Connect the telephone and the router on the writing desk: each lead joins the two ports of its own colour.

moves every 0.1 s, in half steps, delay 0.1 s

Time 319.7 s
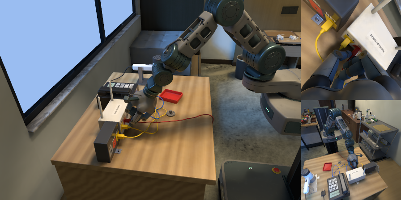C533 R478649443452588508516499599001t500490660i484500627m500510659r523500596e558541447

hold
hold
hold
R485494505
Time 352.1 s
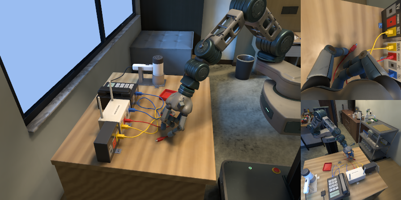C533 R514651429458586473446500584025t500476658i484500627m500520658r523500596e587545473

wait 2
R484502491500504500500
R472504481500506500500
R474514480500506500500e482520483
R485524489e485522487
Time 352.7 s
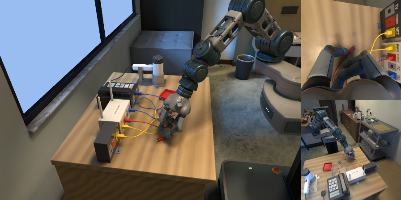C533 R511651427457587474448500585025t500476658i484500627m500520658r523500596e585547472

R495524497e492522493
R498520499e493512496
R500512500e495508497
hold
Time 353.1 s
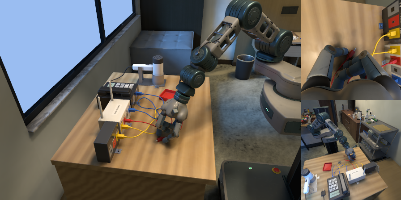C533 R509656426457586475449500586025t500476658i484500627m500520658r523500596e583551470

hold
Rt500499500
Rt500509500m500491500
Rt500518497m500488497
hold
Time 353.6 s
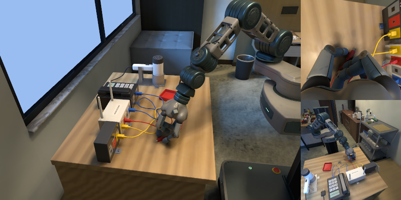C533 R509656426456586474450500586023t500477658i484500627m500519658r523500596e583551470

Rt500508499m500497499
Rm499495498
Rm499494498
Rt500503499m499493497
Rm499493497
Rm499493497
Rm499494497
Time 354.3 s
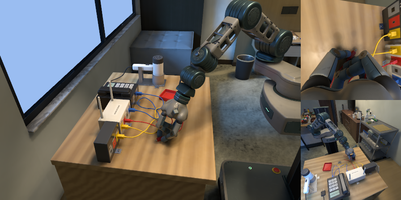C533 R509656425457586474449500586009t500487658i484500627m500515658r523500596e583551470

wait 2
Rm500483492
Rm500483491
hold
Rm500486492
Rt500505498m500486493
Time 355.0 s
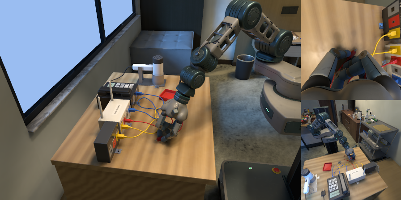C533 R509656426456586474450500586008t500486659i484500627m500513657r523500596e583551470

hold
hold
hold
hold
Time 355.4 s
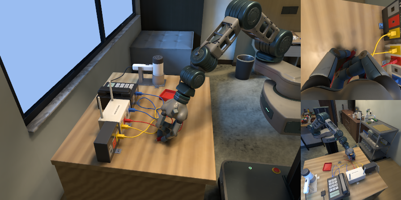C533 R509656426456586474450500586008t500486659i484500627m500513657r523500596e583551470

R500502500
R500498500
R498486499501502498500
R494468494501504498500
R483446485500512500500
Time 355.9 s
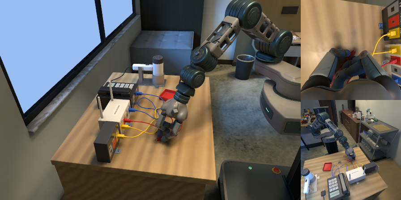C533 R509655426457587475450500587008t500485659i484500627m500512657r523500596e583550470

R473436475500520500500
R465452466500528500500
R457476459500534500500
R452494456500538500500m500488494
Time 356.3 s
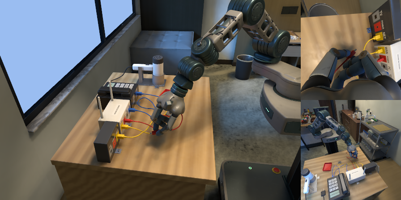C533 R505644422455587479459501591008t500485660i484500627m500512657r523500596e583547466

R450498455502538501500
R447502455502536501500
R442504457500536500500
R438512467500532500500
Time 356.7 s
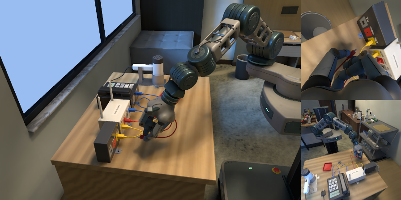C533 R494643413451587492485500599008t500485660i484500627m500512657r523500596e576553453

R439518478500526500500
R447520492502516501500
R461516500501510503500e474536480
R480508502
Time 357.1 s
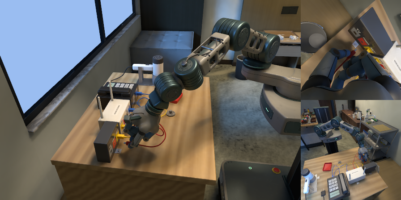C533 R480646407452587504508500600008t500485660i484500627m500512657r523500596e565561442

R495502501
hold
hold
hold
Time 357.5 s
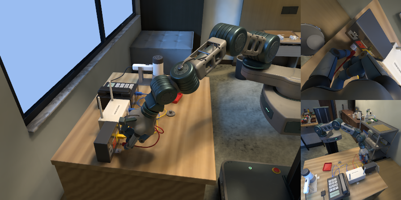C533 R477647408451587505510500600008t500485660i484500627m500512657r523500596e564564441

hold
hold
R489498503
R478498506500498500500
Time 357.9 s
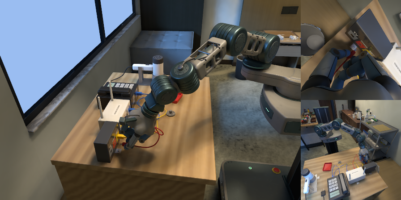C533 R477647408451587505510500600008t500485660i484500627m500512657r523500596e564564441

R475500507
R479500504
R484498504
R486500504
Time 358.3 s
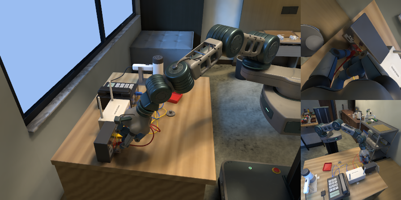C533 R473647409451587504509500600008t500485660i484500627m500512657r523500596e561566441

R485500505
R486500508
R489500507
hold
